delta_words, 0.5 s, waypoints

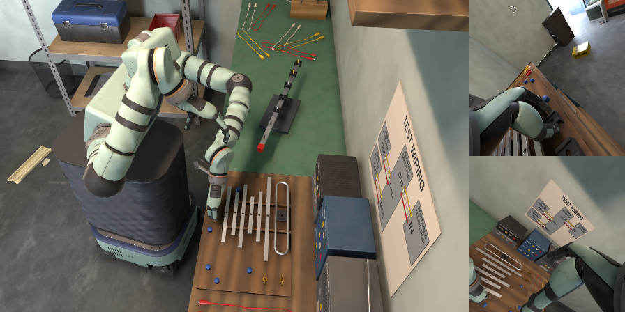R -70 680 664, 0 100 0, 95 0 -30, 81, tips 13 -10 103, 18 89 104, 3 90 105. L -73 1106 709, 0 100 0, 10 0 100, 16, tips 13 -24 104, 17 -53 105, 3 -53 105. Base. Camera 1134, 0 76 65, 100 1 0

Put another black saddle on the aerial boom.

R right 0 tipaway 0t500500500i500500500 L right 81 up 101 away 140 tipnear 1 cw 6 close 14t502479492i500515495m500507497 B500500500
